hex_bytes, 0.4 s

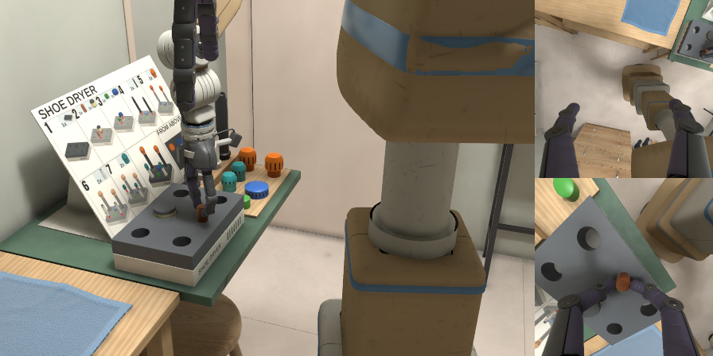R -128 569 998, -1 100 0, 50 0 -87, 19, tips 0 -20 144, 0 16 144. L -65 164 551, 0 100 0, 6 0 100, 126, tips 0 75 146, 0 -74 147. Base. Camera 666, 0 45 89, 100 1 0

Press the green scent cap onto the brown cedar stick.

9EE69370D8038038A6A54800798818800891823800800800800800800000800800800800800800800800800
